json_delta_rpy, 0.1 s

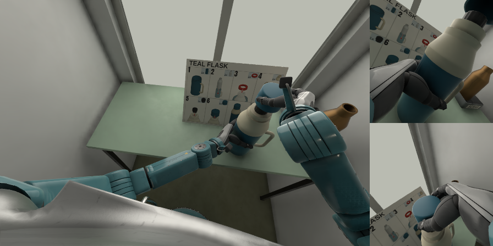R 493 -150 329, 70 41 -58, 50 -87 0, 65, tips 15 7 125, 23 87 125, 6 88 125. L 486 -149 110, 22 -93 -31, -97 -23 -1, 96, tips 16 -2 126, 22 -117 114, 5 -116 122. Camera 133 18 642, 55 14 -83, 25 -97 0

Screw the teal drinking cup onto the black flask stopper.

{"right": {"position": {"x": -0.4, "y": 0.7, "z": -8.4}, "grip": 0.52}, "left": {"grip": 0.88}}
